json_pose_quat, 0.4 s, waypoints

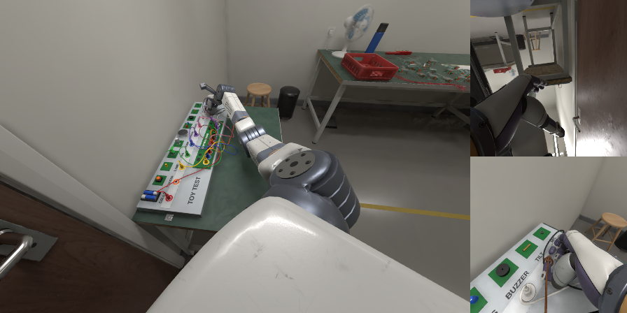R 694 -621 785, 39 34 -86, 69 -73 3, 10, tips 17 29 107, 18 65 108, 7 43 74, -10 41 63, -21 39 58. L 92 277 596, 68 -20 70, -24 85 47, 96, tips 15 12 123, 21 -106 124, 4 -106 125, -13 -107 122, -28 -104 102. Base. Head -55 48. Camera 95 -64 1290, 38 -54 -75, -82 -57 0
{"right": {"position": [0.694, -0.621, 0.785], "rotation": [0.087, -0.894, -0.360, -0.252], "gripper": 0.010, "thumb": [0.017, 0.029, 0.107], "index": [0.018, 0.065, 0.108], "middle": [0.007, 0.043, 0.074], "ring": [-0.010, 0.041, 0.063], "little": [-0.021, 0.039, 0.058]}, "left": {"position": [0.092, 0.277, 0.596], "rotation": [0.900, 0.186, 0.338, 0.202], "gripper": 0.096, "thumb": [0.015, 0.012, 0.123], "index": [0.021, -0.106, 0.124], "middle": [0.004, -0.106, 0.125], "ring": [-0.013, -0.107, 0.122], "little": [-0.028, -0.104, 0.102]}, "base": [0.000, 0.000, 0.000], "head": [-0.961, 0.844]}

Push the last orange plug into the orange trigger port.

{"right": {"position": [0.676, -0.639, 0.800], "rotation": [0.082, -0.894, -0.362, -0.252], "gripper": 0.012, "thumb": [0.018, 0.027, 0.107], "ring": [-0.010, 0.040, 0.066], "little": [-0.021, 0.039, 0.059]}, "left": {"position": [0.092, 0.278, 0.596], "rotation": [0.900, 0.188, 0.337, 0.203]}, "base": [-0.001, 0.000, -0.001], "head": [-0.958, 0.843]}
